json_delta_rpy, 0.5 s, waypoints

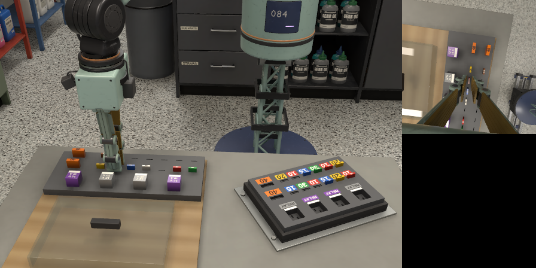R 922 -449 53, 0 0 -100, -100 1 0, 16. Base. Camera 1729 -198 659, -84 -5 -55, -6 100 0

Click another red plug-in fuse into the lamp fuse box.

{"arm": {"position": {"x": 0.1, "y": 0.0, "z": -0.4}, "rotation": {"roll": 0.0, "pitch": 0.0, "yaw": -0.2}, "grip": 0.00}}
